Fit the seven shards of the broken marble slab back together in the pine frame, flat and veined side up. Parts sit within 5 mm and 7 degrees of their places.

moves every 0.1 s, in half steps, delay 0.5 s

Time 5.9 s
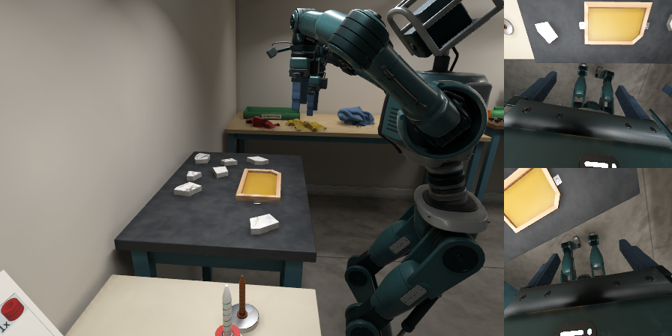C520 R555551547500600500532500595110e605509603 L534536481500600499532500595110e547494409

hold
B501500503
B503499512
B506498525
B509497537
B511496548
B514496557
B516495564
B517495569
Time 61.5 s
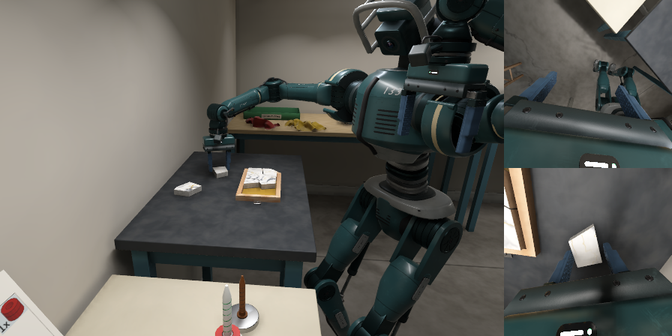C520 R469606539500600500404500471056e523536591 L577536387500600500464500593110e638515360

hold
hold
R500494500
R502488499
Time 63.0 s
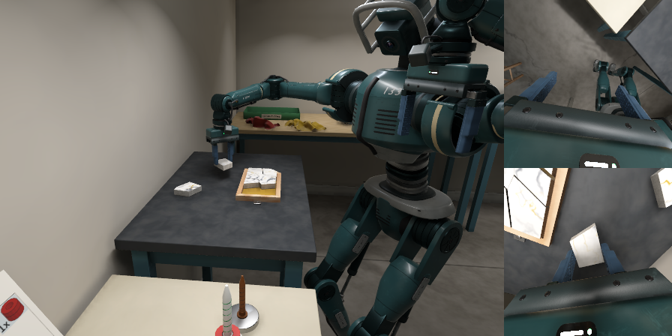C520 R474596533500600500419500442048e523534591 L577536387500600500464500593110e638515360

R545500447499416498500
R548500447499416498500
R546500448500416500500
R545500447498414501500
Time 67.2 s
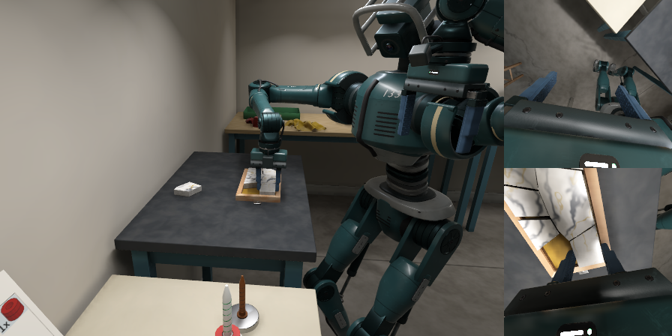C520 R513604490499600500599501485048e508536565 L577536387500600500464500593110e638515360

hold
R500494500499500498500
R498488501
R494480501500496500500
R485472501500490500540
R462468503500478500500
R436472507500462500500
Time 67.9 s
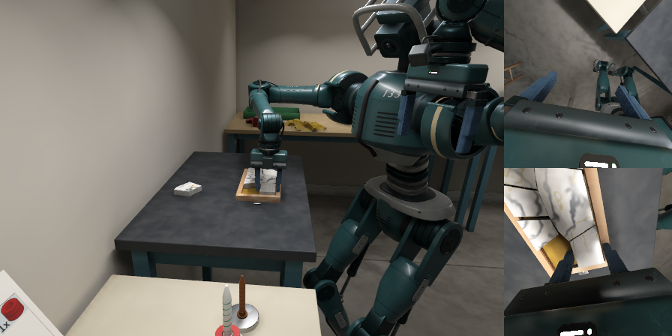C520 R513604490500600500599500485054e508537565 L577536387500600500464500593110e638515360

R411480510500446500500e502486504
R394488512500436500500e500488500
R385494515500430500500
R385500515501428502500
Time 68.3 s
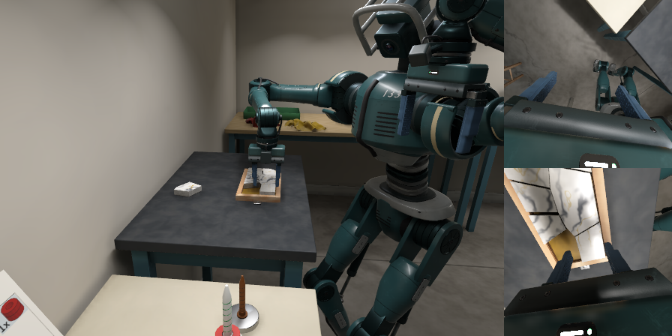C520 R510599490500600500600500490065e508535566 L577536387500600500464500593110e638515360

R382504514499428503500
R382506514499428503500
R384510513501430502500
R388512513501432502500
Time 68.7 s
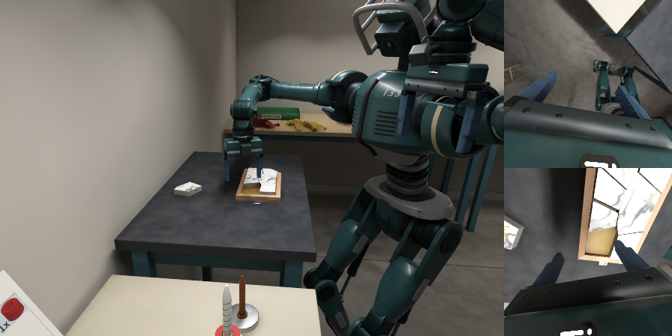C520 R493595492501600500597499526094e508532567 L577536387500600500464500593110e638515360

R405514511501442502500
R428512509501456502500
R455508504501472502500
R479504502499486503500
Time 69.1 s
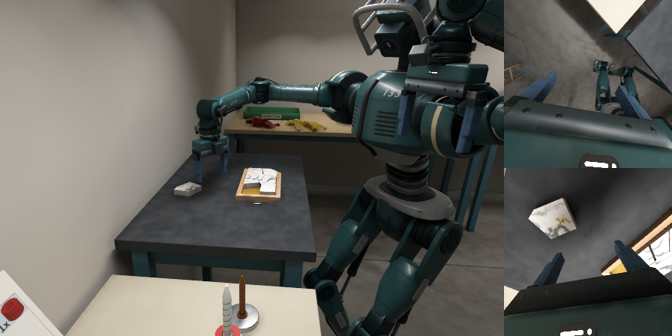C520 R464596496501600500565500576094e506534560 L577536387500600500464500593110e638515360

R493502499499494503500
hold
hold
R500502500
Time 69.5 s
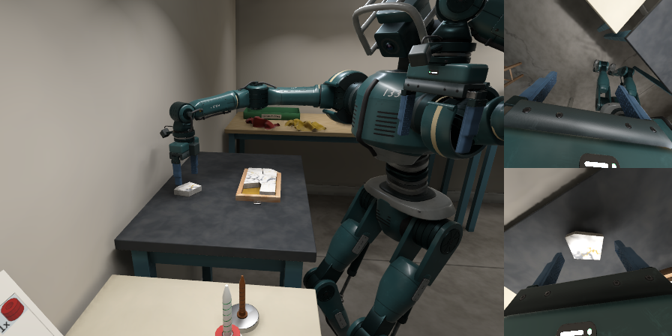C520 R446598498501600500531500595094e504537547 L577536387500600500464500593110e638515360

hold
hold
R503506501502502499496
R504512500
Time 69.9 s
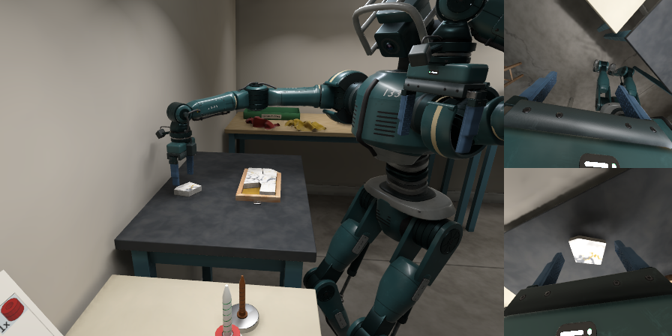C520 R444599498500600500526500596094e504537545 L577536387500600500464500593110e638515360

R504518500500502500500
R504520503500504500500
R501520502
R500516500500500500490
R499512498
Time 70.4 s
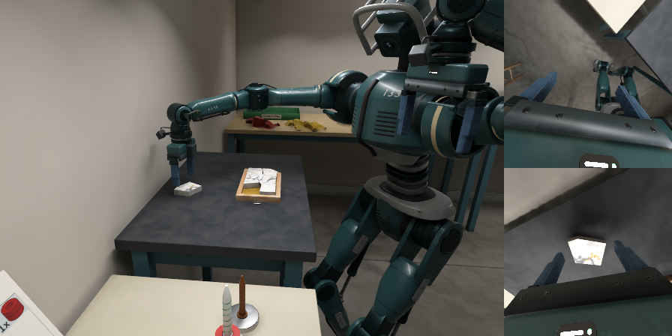C520 R445600498500600500527500596090e504538545 L577536387500600500464500593110e638515360

R500508500
hold
hold
R500500500500500500489
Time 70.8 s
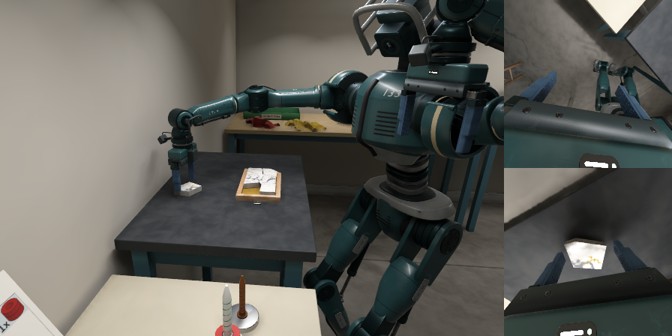C520 R445604498500600500529500596086e504539545 L577536387500600500464500593110e638515360

hold
hold
hold
hold
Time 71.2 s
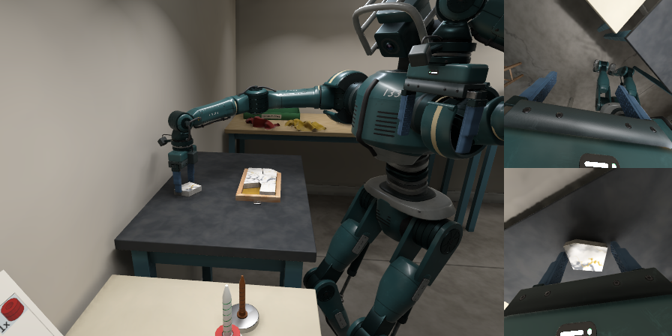C520 R445605498500600500529500596080e504540545 L577536387500600500464500593110e638515360

hold
R500494500
R500488500
R504476498498504501500
R508466498498510501500
R520460499500526500500
R534462497500542500500
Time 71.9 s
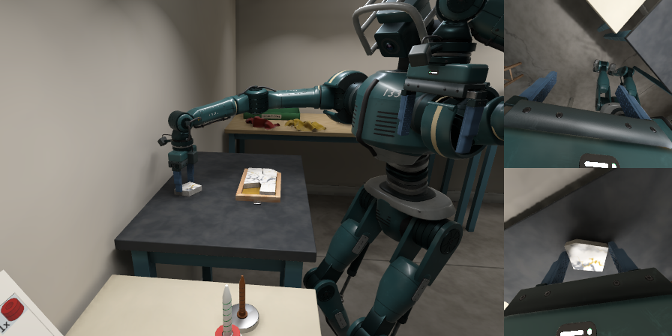C520 R445605498500600500529500596074e504540545 L577536387500600500464500593110e638515360

R548472494500560500500
R557480494499574498500e505482538
R562490494499580498500e507486537
R564496493499582498500e508490534
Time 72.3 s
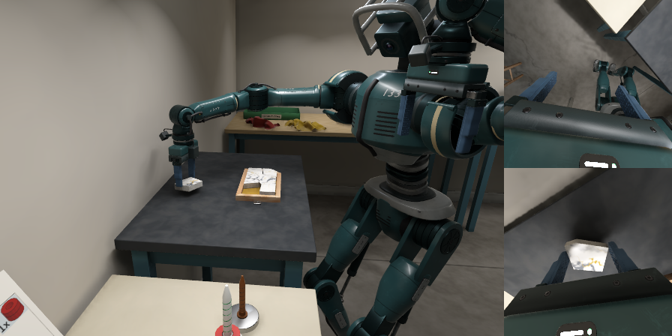C520 R446600498500600500535500594074e504538547 L577536387500600500464500593110e638515360

R565500492499584498500e510492533
R564498493500584500500
R564500493500582500500
R565500492499584498500
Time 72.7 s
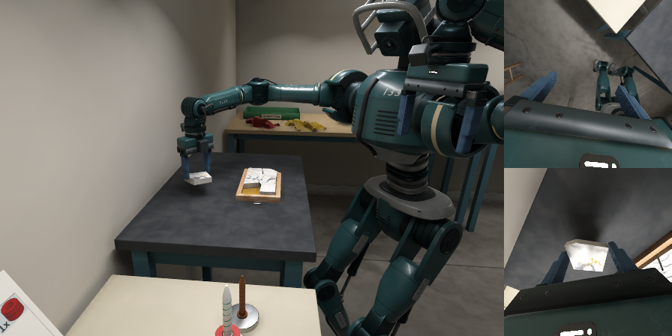C520 R457594497500600500574500567074e505534555 L577535387500600500464500593110e638515360

R564500493499584498500
R563498491500584500500
R564498493500584500500
R564500493499582498500
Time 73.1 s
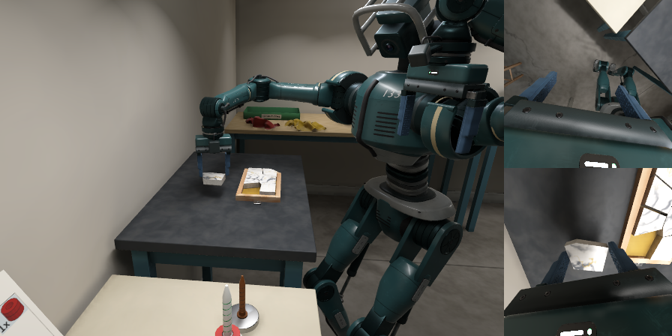C520 R469594496500600500598500518074e507532562 L577536387500600500464500593110e638515360

R564500493499582498500
R559500493501578497500e501492502
R548500494502566499500
R538502495500550500500
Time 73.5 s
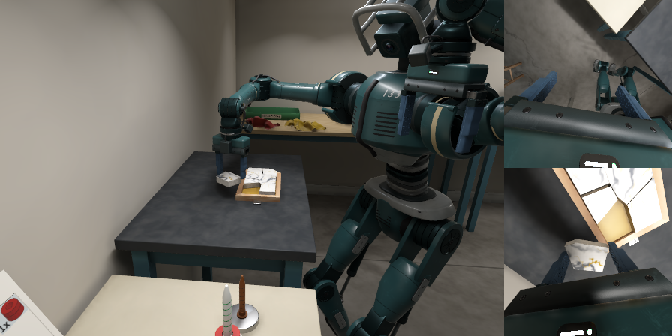C520 R485594494499600500586501449074e508531566 L577536387500600500464500593110e638515360

R525504497500532500500
R511506499500516500500
R504510500
R500510500
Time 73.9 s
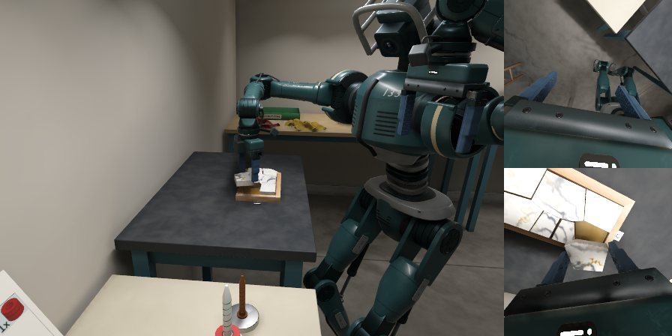C520 R498594493500600500543500410074e509531568 L577535387500600500464500593110e638515360

R500506500500500500500
R500504500
hold
hold
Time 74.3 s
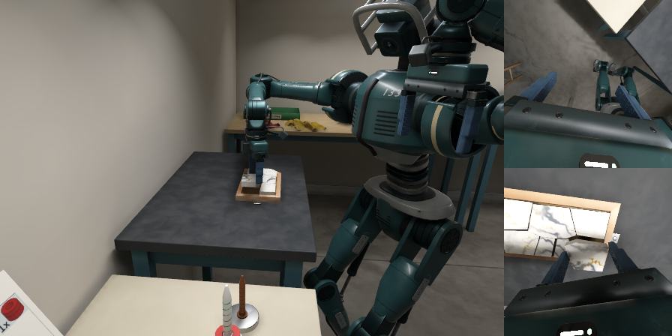C520 R503595492500600500523500403074e509531568 L577536387500600500464500593110e638515360

hold
R500500500
R500504500
R499508498
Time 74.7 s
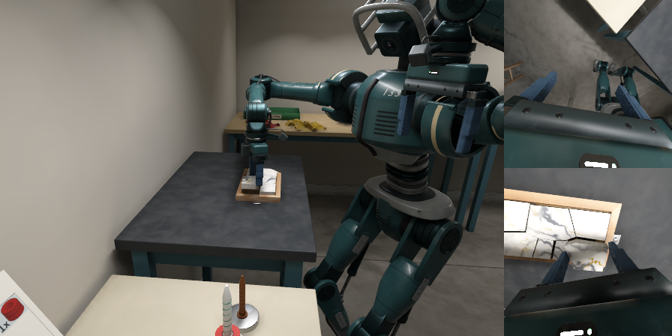C520 R503597492500600500523500403074e509532568 L577536387500600500464500593110e638515360

R499510498
R501510502
R504510503
R504508503
R501508502
R501508502
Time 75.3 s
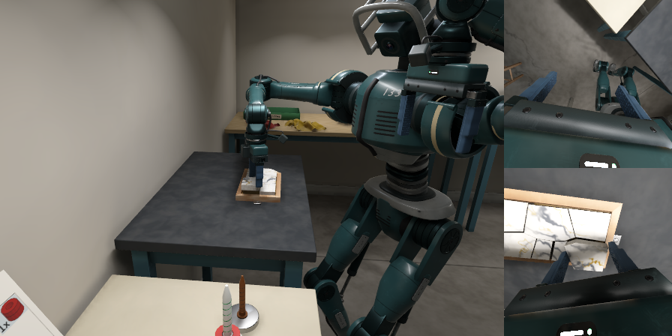C520 R503598492500600500523500403074e509532567 L577536387500600500464500593110e638515360

R501508502
R500506500
R500504500
R500502500
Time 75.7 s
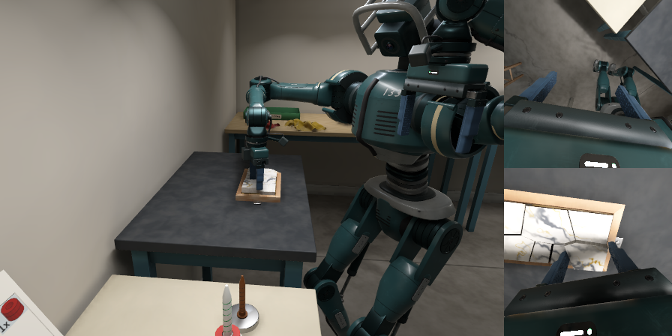C520 R503600492500600500523500403074e509533568 L577536387500600500464500593110e638515360

hold
hold
R500500500500500500510
R500500500500500500503
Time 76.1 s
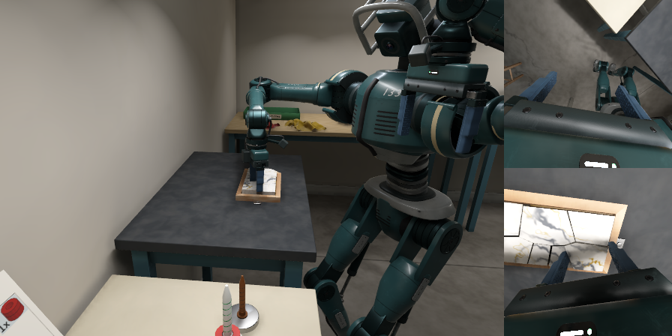C520 R503602493500600500523500403074e509534568 L577536387500600500464500593110e638515360

hold
hold
hold
hold
hold
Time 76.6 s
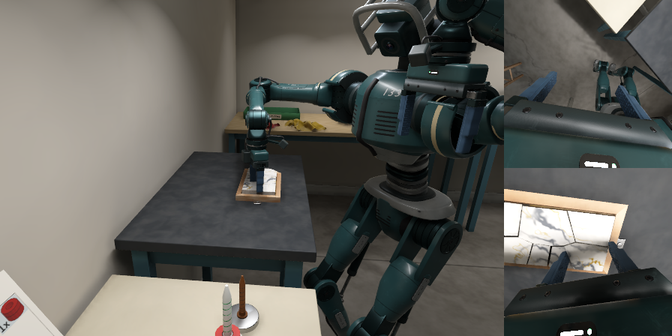C520 R504602493500600500523500403075e509534568 L577536387500600500464500593110e638515360

R500492500
R501484502
R503466510
R505450524500500500533
R511436541
R515428557
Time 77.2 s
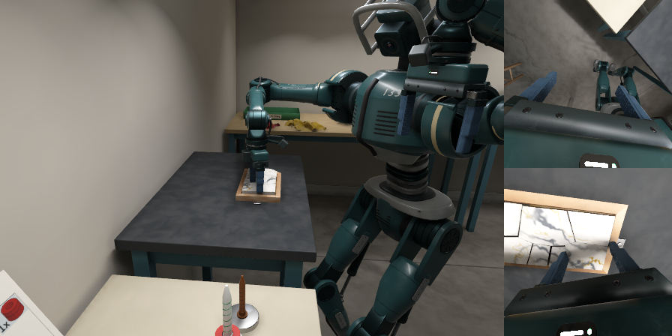C520 R504602493500600500523500403077e509534568 L577536387500600500464500593110e638515360

R516426559
R513428554e535472554
R509438536
R505454520
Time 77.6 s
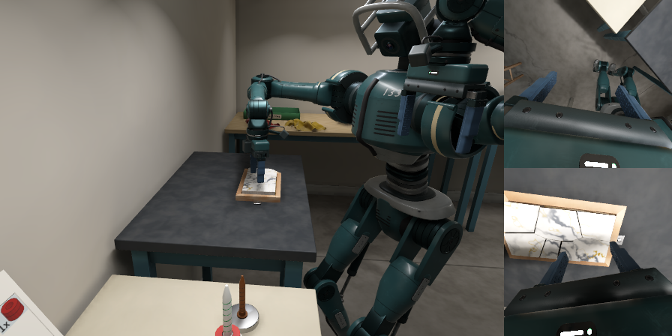C520 R504593496500600500523500403082e510531571 L577536387500600500464500593110e638515360

R502472508
R498486501
hold
R500500500
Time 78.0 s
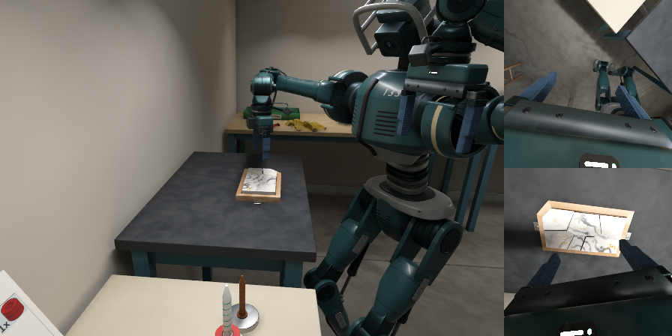C520 R507577509499600500523500403110e518526583 L577536387500600500464500593110e638515360

hold
hold
hold
hold
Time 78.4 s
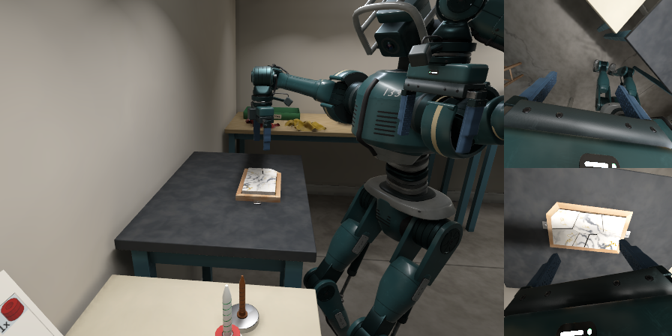C520 R508572510500600500524500403110e519524585 L577536387500600500464500593110e638515360

hold
hold
hold
hold
